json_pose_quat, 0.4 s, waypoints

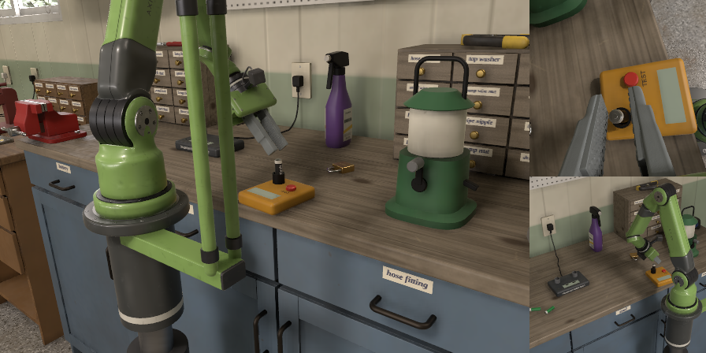R 271 -88 96, 4 -64 -77, -100 3 -7, 22. Camera -399 -620 339, 72 61 -32, 64 -77 -4
{"arm": {"position": [0.271, -0.088, 0.096], "rotation": [0.219, 0.648, -0.682, 0.260], "gripper": 0.022}}

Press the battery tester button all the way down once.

{"arm": {"position": [0.261, -0.118, 0.076], "rotation": [0.116, 0.638, -0.747, 0.145], "gripper": 0.000}}
